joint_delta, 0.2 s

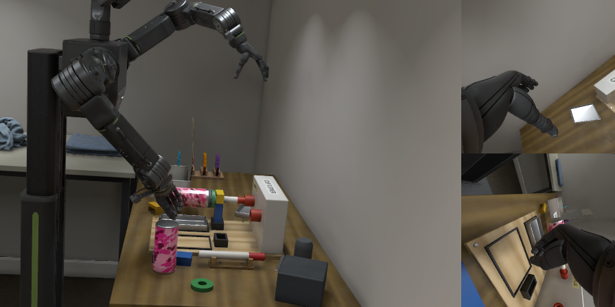R joints 26 93 -76 116 147 -26 -151, 316 -320 99, 49 12 -86, -23 97 0, 4, tips 13 31 104, 18 48 105, 4 47 106, -11 48 102, -23 49 91. L joints 132 24 -113 96 92 -69 71, 548 53 476, 0 0 -100, -100 0 0, 81, tips 13 10 103, 18 -89 104, 3 -90 105, -11 -90 102, -24 -88 86. Torso joints 841. Base. Camera 317 -1829 624, 10 97 -22, 99 -8 9

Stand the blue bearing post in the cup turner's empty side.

R500501499501502501498501t500500500i500500500m500500500r500500500l500500500 L501500500501500500501500 B517502443
